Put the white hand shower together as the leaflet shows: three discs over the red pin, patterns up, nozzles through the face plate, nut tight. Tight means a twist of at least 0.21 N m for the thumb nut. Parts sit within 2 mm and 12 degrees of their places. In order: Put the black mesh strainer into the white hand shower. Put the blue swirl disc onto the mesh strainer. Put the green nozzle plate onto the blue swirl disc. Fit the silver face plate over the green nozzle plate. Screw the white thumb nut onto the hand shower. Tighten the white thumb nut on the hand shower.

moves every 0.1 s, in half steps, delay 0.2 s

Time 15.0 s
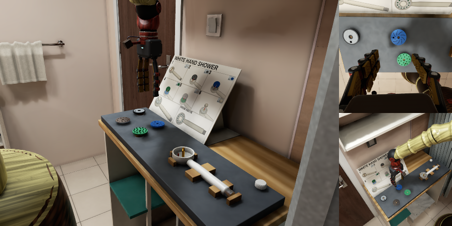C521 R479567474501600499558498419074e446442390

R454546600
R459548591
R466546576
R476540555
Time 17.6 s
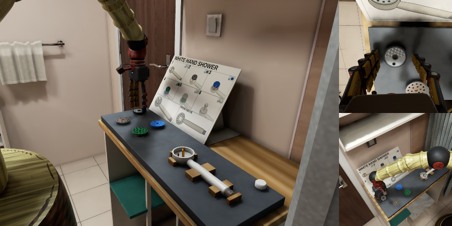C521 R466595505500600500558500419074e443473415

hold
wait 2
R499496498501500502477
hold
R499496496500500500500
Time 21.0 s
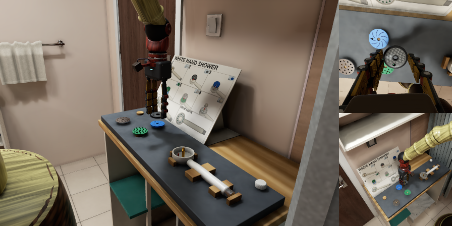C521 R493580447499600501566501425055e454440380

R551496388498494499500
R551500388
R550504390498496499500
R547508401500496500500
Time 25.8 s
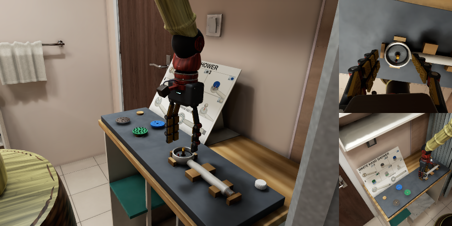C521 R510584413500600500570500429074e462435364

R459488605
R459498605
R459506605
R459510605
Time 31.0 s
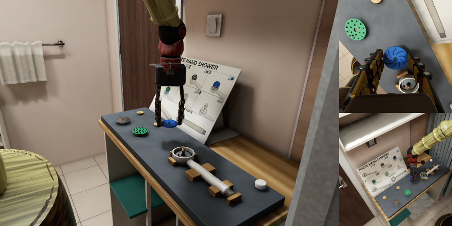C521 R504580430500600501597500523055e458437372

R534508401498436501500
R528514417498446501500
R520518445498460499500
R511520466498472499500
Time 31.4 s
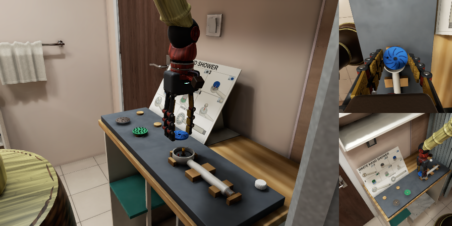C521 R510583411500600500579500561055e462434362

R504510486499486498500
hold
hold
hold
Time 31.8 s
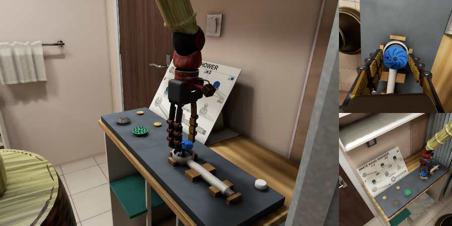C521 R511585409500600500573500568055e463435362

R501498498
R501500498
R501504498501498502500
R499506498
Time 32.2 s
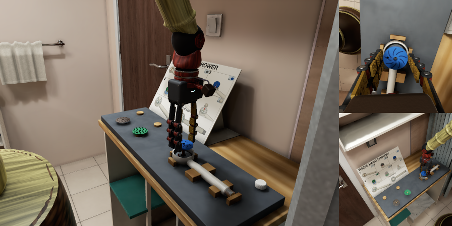C521 R511585409500600500573500568055e463435362

R499508498
R499506498
R499506496
R499506496
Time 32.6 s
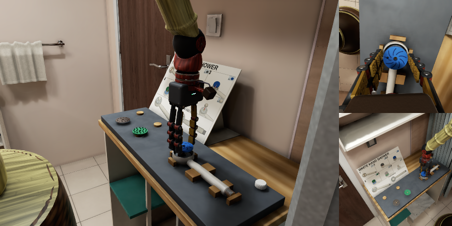C521 R511587409500600500573501569055e464436363

R499508496
R499508498
R499508498
hold
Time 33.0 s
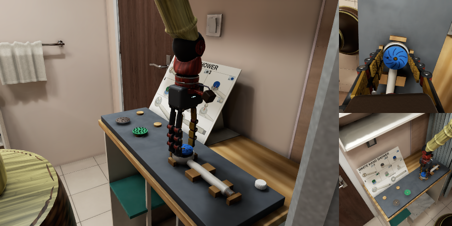C521 R511589409500600500573500568055e465438364

R499500496
hold
hold
hold
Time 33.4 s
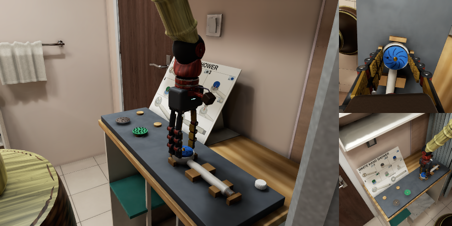C521 R511590409500600500573500568055e466438364

R499498498500498500519
hold
hold
hold
hold
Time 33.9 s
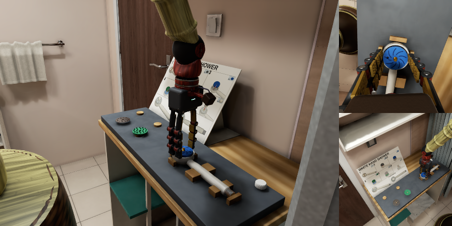C521 R511590409500600500572500569062e466438364

hold
hold
hold
R498482501
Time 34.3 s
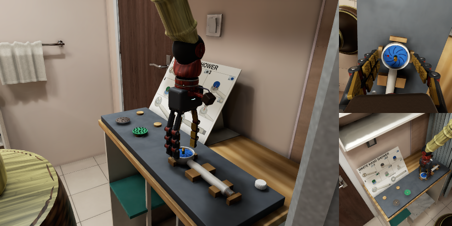C521 R511590409500600500572500569074e466438364

R493466506
R476452526
R455452546
R437462572
R425478588
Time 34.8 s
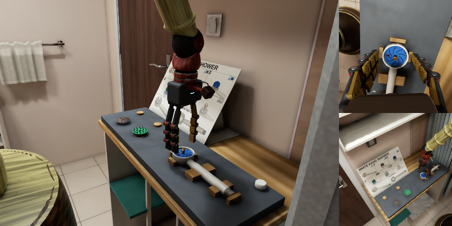C521 R508584412500600500572500569074e460434363

R419494594
R417506594
R418516592
R421522589
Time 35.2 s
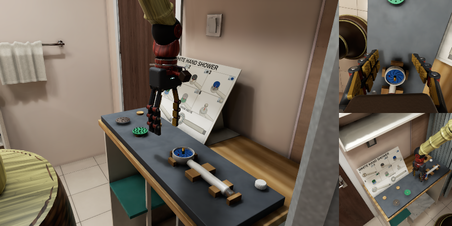C521 R493581430500600499572500569074e453435372

R429528580
R442532566
R462530542
R479526522
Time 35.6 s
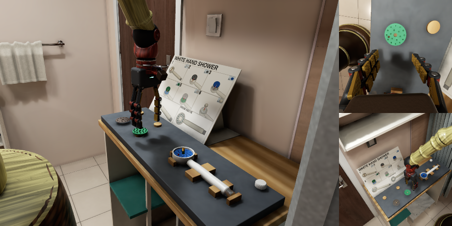C521 R478586448500600499572501569074e448441384

R491514507
hold
hold
R499496498502500499500
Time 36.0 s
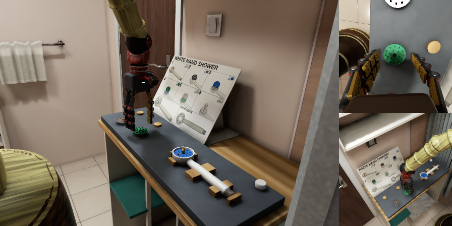C521 R474591453500600499572501569074e447444387

hold
hold
R499506496
R499514496
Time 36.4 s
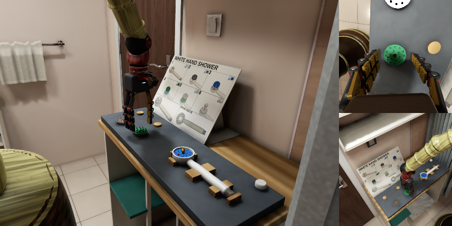C521 R474591453500600500572500569074e447444387

R499518496
R499516498
R499512496
R499508496
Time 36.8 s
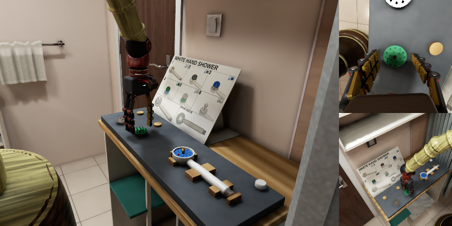C521 R474594453500600500572500569074e447446388

hold
hold
hold
R499496496500502500478
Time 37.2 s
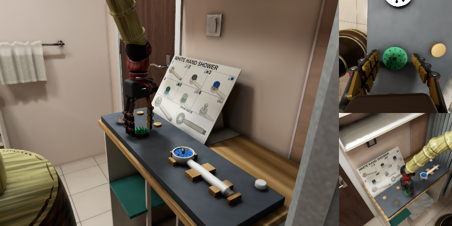C521 R474596453500600500572500569074e448447389

hold
hold
hold
hold
hold
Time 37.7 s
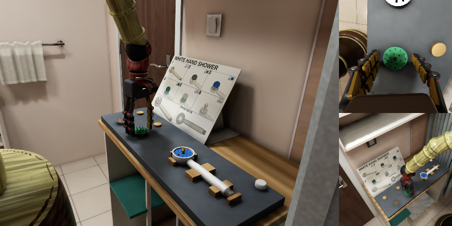C521 R473596453500600500573500568073e448447389

hold
hold
hold
R501496498500500500495
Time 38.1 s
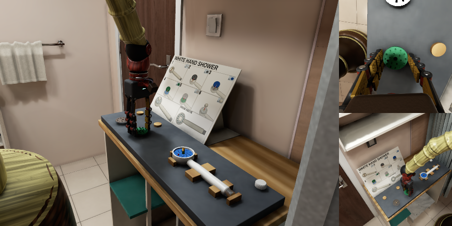C521 R473596453500600500573500568055e448447389

hold
hold
hold
hold
hold
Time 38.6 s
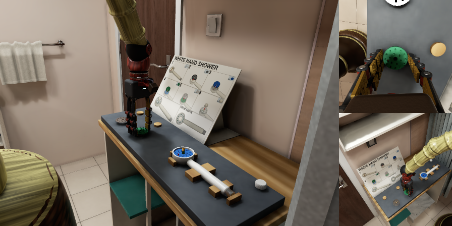C521 R474596453500600500573500568055e448447389

R500482494502502499500
R507468488502506499500
R523450471500510500500
R542444449498514501500
R561446429500520500500
R573454413500522500500
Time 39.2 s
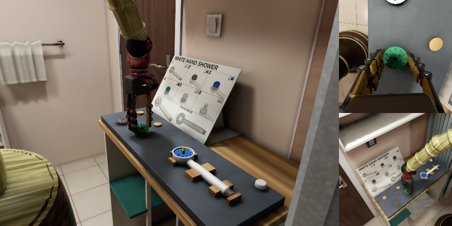C521 R477590449500600501576500565055e448441382

R579466405498524499500
R580476400498524499500
R582488400498524499500
R580496402498522499500
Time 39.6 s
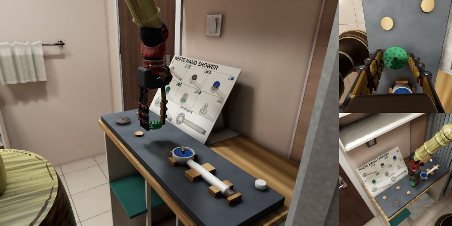C521 R491582432500600501585500552055e454435370

R573506413498520499500
R560512427498518499500
R540518449499512498500
R523520471499508498500
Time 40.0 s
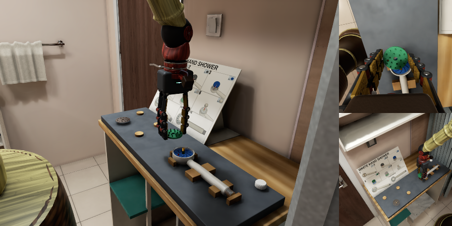C521 R507582414500600501592500539055e461434362

R509512487
hold
R499498498
hold
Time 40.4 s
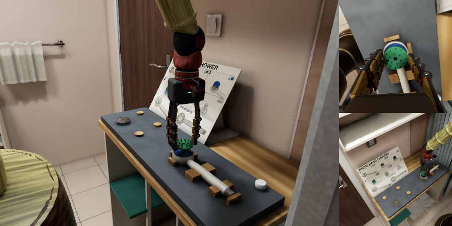C521 R511585409500600500594500534055e463435362

hold
hold
R499502498500502500500
R499506498
R499508496
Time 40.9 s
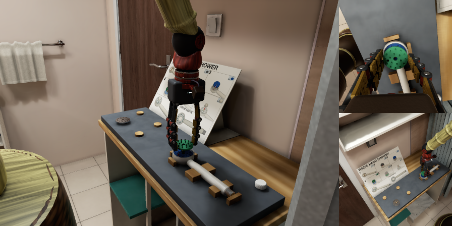C521 R511586409500600500594500534055e463436362

R499506496
R499506496
R499506498
R499506498
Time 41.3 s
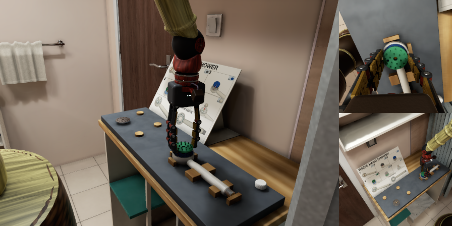C521 R511588409500600500594500533055e464437363

R499506498
R499506496
R499504498
hold
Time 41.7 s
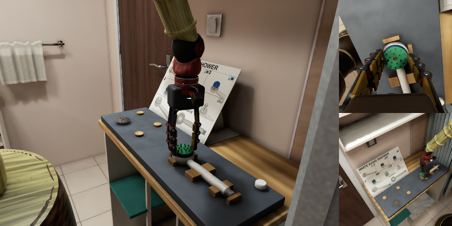C521 R511590409500600500594500533055e465438364

hold
hold
R499496496500500500519
hold
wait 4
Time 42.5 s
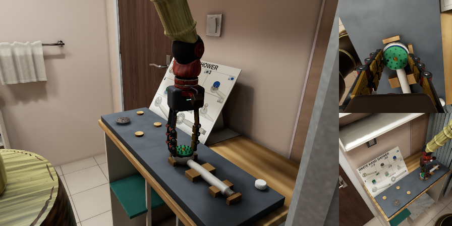C521 R511590409500600500594500533055e465438364

hold
hold
hold
hold
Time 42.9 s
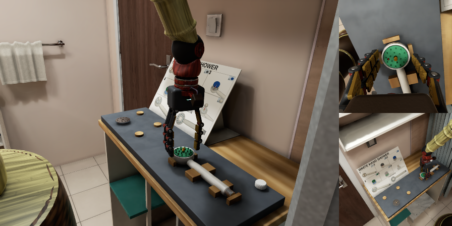C521 R511590409500600500594500533074e465438364

R498484501
R491470507
R476458526
R457456546
R442464568
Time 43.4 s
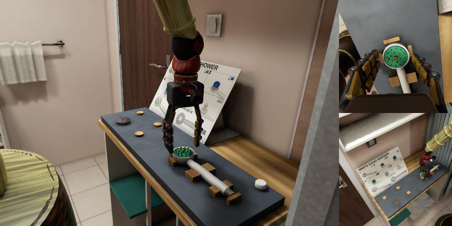C521 R509586411500600500594500533074e462436363

R432474582
R427484587
R423490588
R423496588
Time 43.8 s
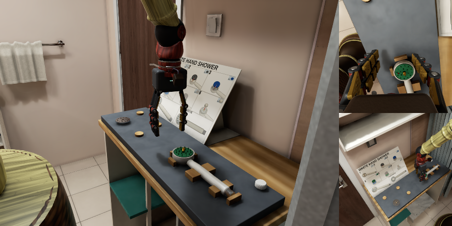C521 R496580427501600500594499533074e454434369

R423500586
R425504588
R425508588
R425510588
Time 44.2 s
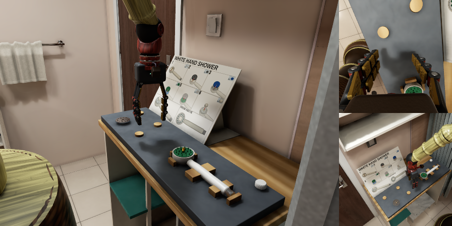C521 R481581445501600499594499533074e448437378

R423514586
R425516588
R426520585
R436522576
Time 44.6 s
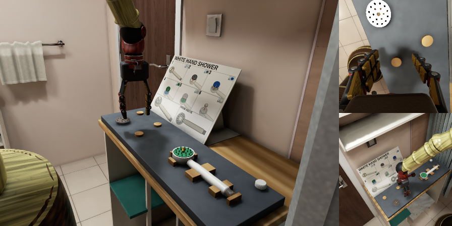C521 R463584466501600499594500533074e441444389

R445524561
R463522539
R479518522
R491510507
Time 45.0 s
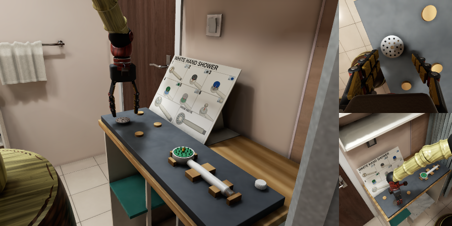C521 R454589477500600499594500533074e437451399

hold
hold
hold
R499506498
